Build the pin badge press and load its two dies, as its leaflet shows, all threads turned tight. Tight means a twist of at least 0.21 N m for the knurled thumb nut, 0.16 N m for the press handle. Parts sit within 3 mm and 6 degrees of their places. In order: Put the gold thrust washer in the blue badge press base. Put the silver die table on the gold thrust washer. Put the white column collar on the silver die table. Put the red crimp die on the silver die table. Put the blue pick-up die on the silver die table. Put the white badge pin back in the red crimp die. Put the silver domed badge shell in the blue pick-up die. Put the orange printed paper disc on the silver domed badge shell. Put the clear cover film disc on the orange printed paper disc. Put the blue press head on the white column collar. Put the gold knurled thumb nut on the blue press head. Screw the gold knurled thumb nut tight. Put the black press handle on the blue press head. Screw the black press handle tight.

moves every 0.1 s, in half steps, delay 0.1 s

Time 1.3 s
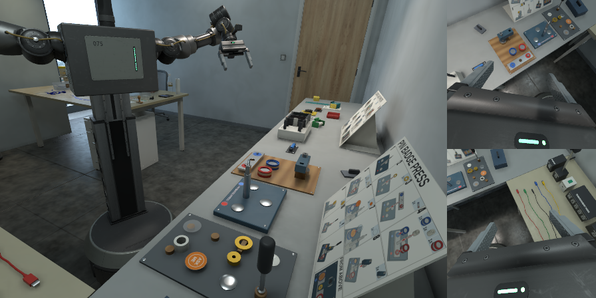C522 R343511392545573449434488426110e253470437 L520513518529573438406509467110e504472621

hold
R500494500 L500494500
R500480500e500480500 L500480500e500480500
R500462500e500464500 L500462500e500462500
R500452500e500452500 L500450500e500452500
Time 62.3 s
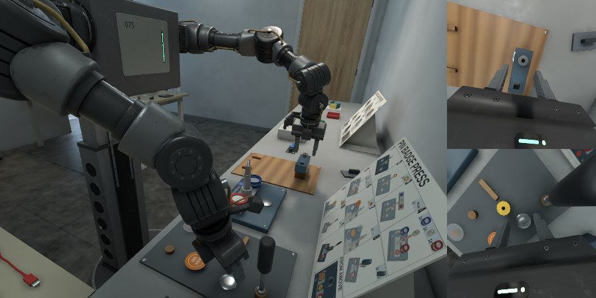C522 R510600335528594519555501416049e441496318 L584584455512596524589500455054e544490482

hold
hold
R498518500
R498536500
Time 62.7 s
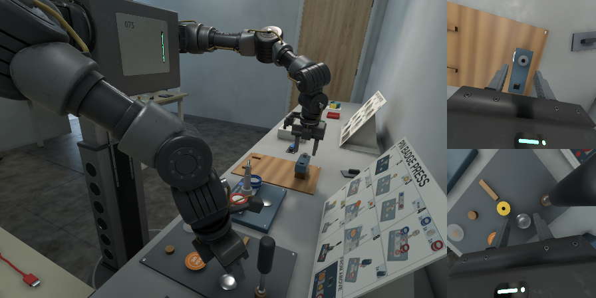C522 R510600335528594519555500416049e441496318 L584584455512596524589500455054e544490482

R498542500
R500534498
R500520500
hold
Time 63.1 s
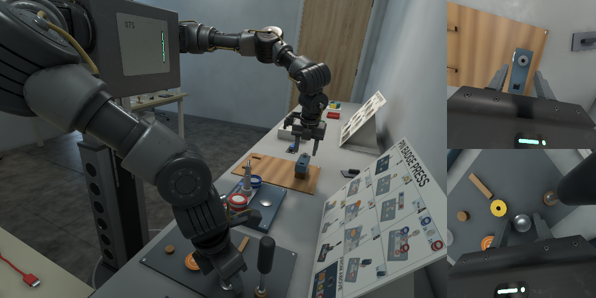C522 R510608335528594519555500416049e443501319 L584584455512596524589500455054e544490482

R500500502500500498497
hold
R500502500500500500500
R500502500500500500497
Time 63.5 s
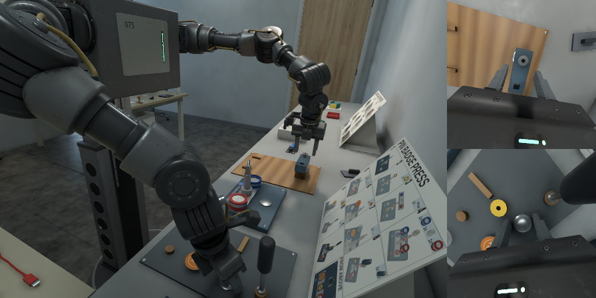C522 R510608335529594519555500416046e442501319 L584584455512596524589500455054e544490482

R500502500
R500502500500500500497
hold
R500502500500500500497
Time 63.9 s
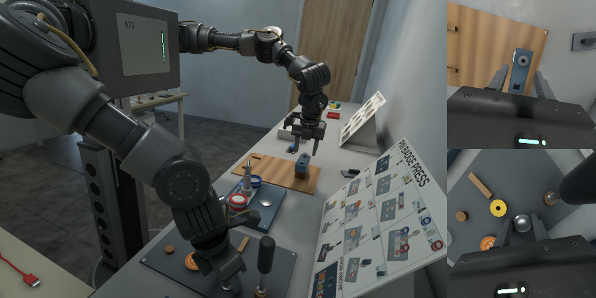C522 R510608335529594519555500416040e442501319 L584584455512596524589500455054e544490482

hold
R500502500500500500497
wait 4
R501476504500502500500
R499454514500504500500
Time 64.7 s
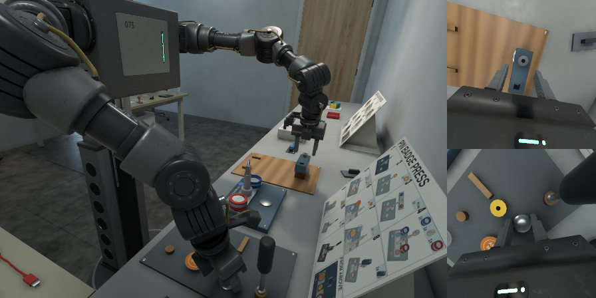C522 R510608335529594519555500416037e442501319 L584584455512596524589500455054e544490482

R496448545502510498500e488464488
R490462579502516498500
R488472602501522496500
R490476610503524495500
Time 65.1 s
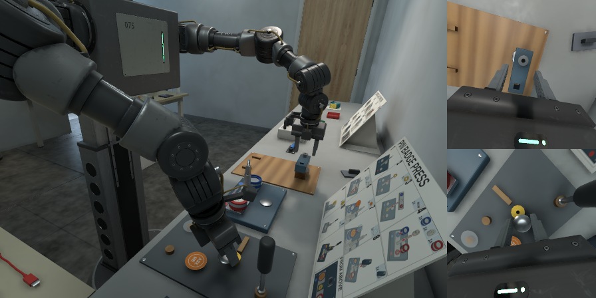C522 R509598346532593517547500412037e440496317 L584584455512596524589500455054e544490482

R490480612503524495500
R490480612503524493500
R490480612503524493500e546508528
R488480610501524496500e562506539
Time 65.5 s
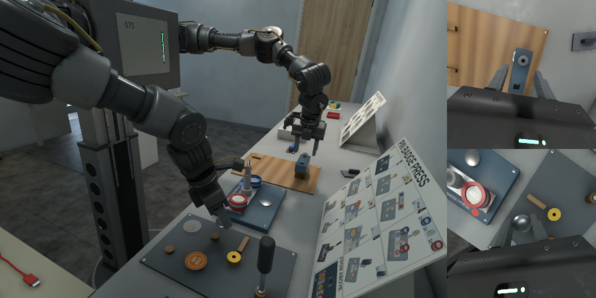C522 R506594369538592512531500405037e444497319 L584584455512596524589500455054e544490482

R490480614501524496500e579504553
R492482613501524494500e590506569
R502484609501524494500e601502587
R512484612501524494500
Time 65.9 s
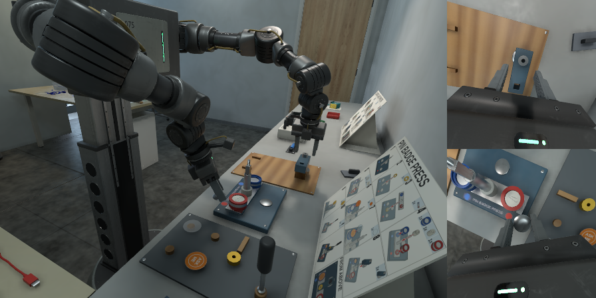C522 R504590391543590506515500401037e458498330 L584584455512596524589500455054e544490482

R525488611501526494500
R534492608499526494500
R545496601499526494500
R556498595499526494500
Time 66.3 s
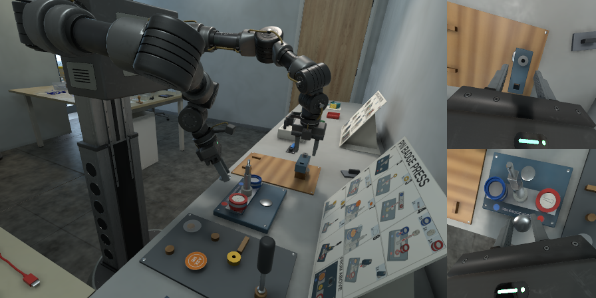C522 R510588414548588499498500400037e479499355 L584584455512596524589500455054e544490482

R573498574499530494500e545500622
R584498550499530492500e528500598
R584502513498526490500e514504554
R570512483497518486500e502512522
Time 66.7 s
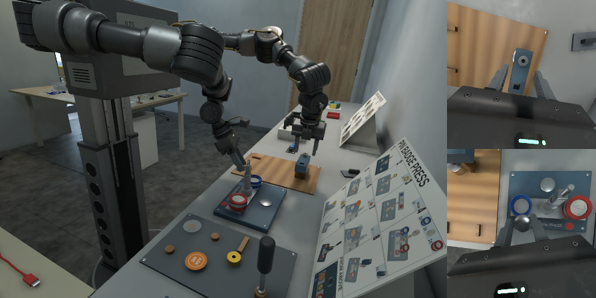C522 R525588428551585488478500403037e489499380 L584584455512596524589500455054e544490482

R546522473494510481500
R523528483494504477500
R507520493495502483500
R502508498
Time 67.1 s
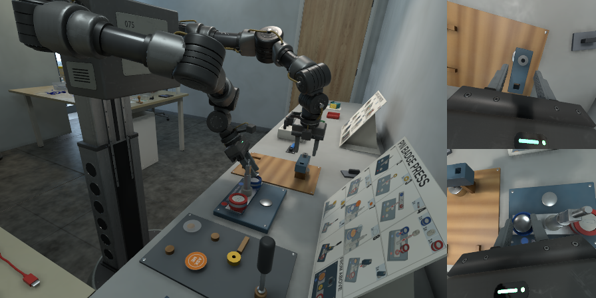C522 R533592424560578482471500404037e489503385 L584584455512596524589500455054e544490482

hold
hold
hold
hold
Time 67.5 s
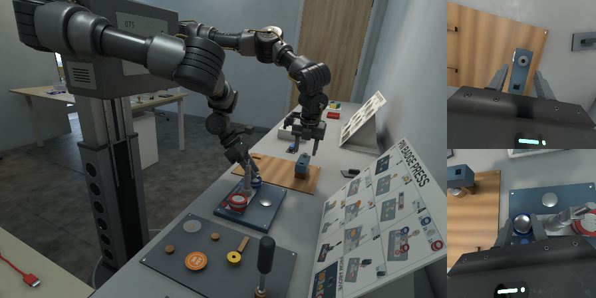C522 R533593424561577481471500404037e489504385 L584584455512596524589500455054e544490482

R500504500
R500508500
R500510498
R498508498
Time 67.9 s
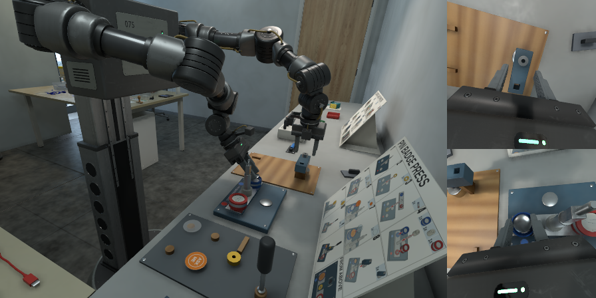C522 R533594424561577481471500404037e489505385 L584584455512596524589500455054e544490482

R496506501
R496502503500500500510
hold
hold
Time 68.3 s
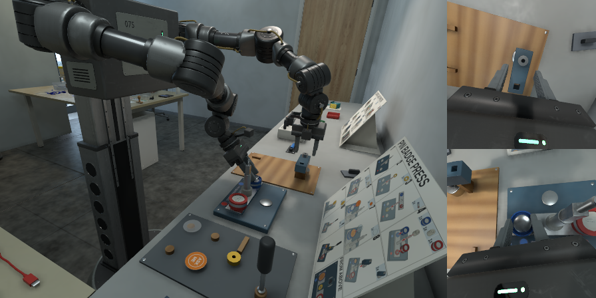C522 R533595424561577481471500404045e489506385 L584584455512596524589500455054e544490482

R498500500
hold
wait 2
R487480506500500500512
R468464512500500502500
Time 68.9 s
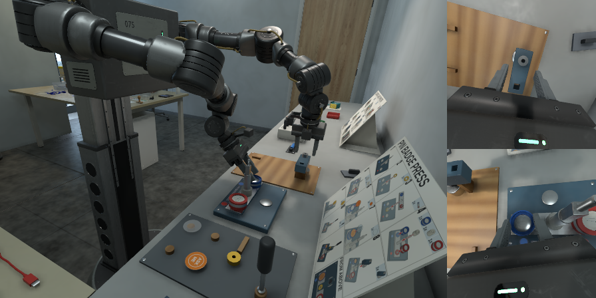C522 R532595424561577481470500404047e489506386 L584584455512596524589500455054e544490482

R437470512503500506500e508474513
R412490498504502509500e511460524
R409500460502504512500e508454499
R423502423502504512500e498456458
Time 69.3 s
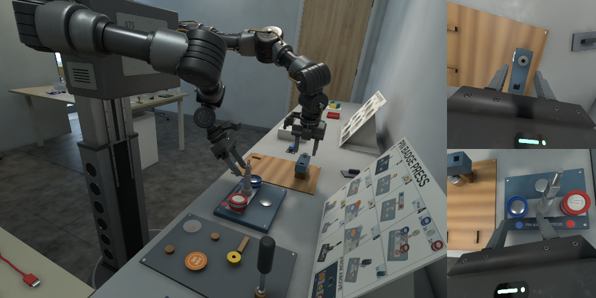C522 R519590425558580483470501405059e490501388 L584584455512596524589500455054e544490482

R434504398502504510500e489470419
R443504390504504509500e475478397
R451502387504504509500
R457502388502504510500
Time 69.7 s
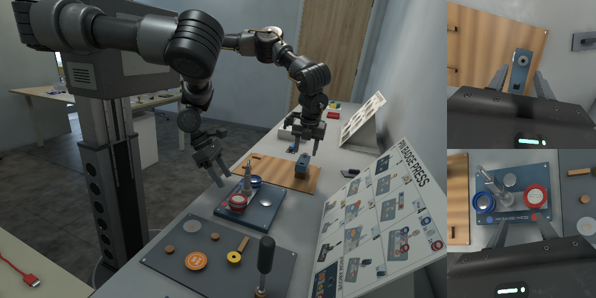C522 R506590405552584483468501405059e488494375 L584584455512596524589500455054e544490482

R463502387502504510500e422502352
R469502386504502509500e394508343
R472502383504502509500e381504353
R474502383504502509500e379494374
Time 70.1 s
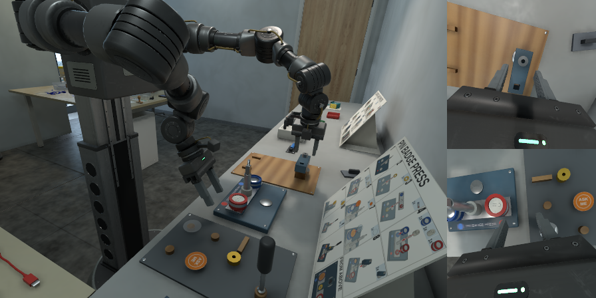C522 R499591382546587483466500406059e473494345 L584584455512596524589500455054e544489482

R475502385504502509500e378490392
R477502386504502509500e384484412
R478504390503502508500e385496428
R479510396503502508500e392512445
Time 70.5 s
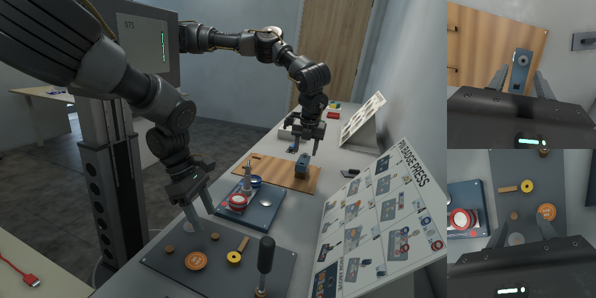C522 R495591358540591484464500407059e450492322 L584584455512596524589500455054e544490482

R482528424503502506500
R490540459
R497532484
hold
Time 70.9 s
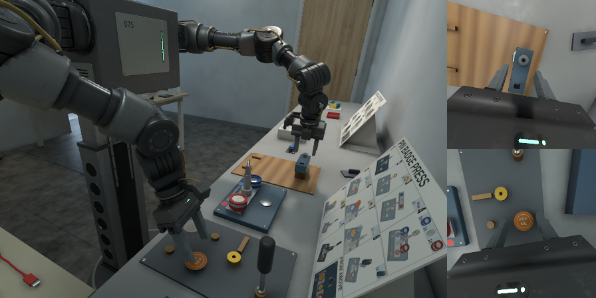C522 R492597344537592486463500407059e434496314 L584584455512596524589500455054e544490482

hold
hold
R498500500
hold
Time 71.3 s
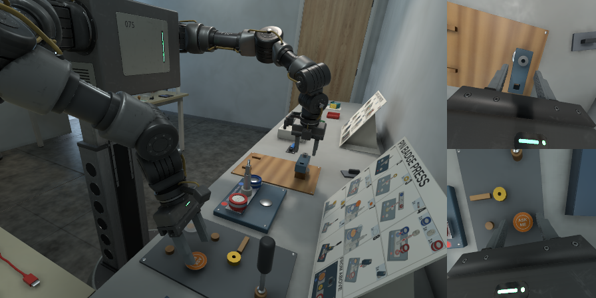C522 R492598344537592485463500407059e433497314 L584584455512596524589500455054e544490482

R500502502
R500518502
R500534502
R498540502
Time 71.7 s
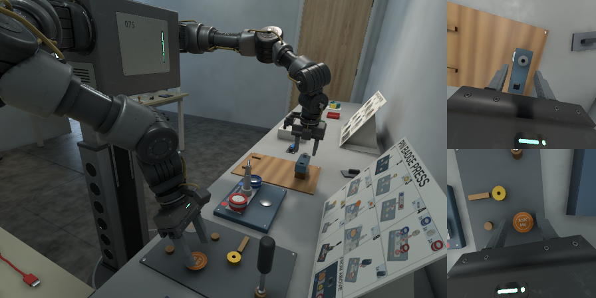C522 R492600344537592485463500407059e434498315 L584584455512596524589500455054e544490482

R498532502
R500520500
R500506500500500500500
hold
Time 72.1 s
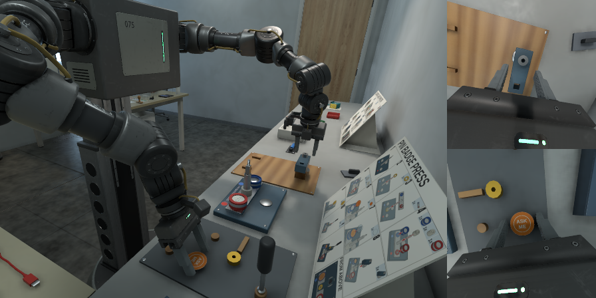C522 R492606344537592485463500407059e434503316 L584584455512596524589500455054e544490482

R500498502500500500497
R500500500500500500496
hold
R500500500500500500497
hold
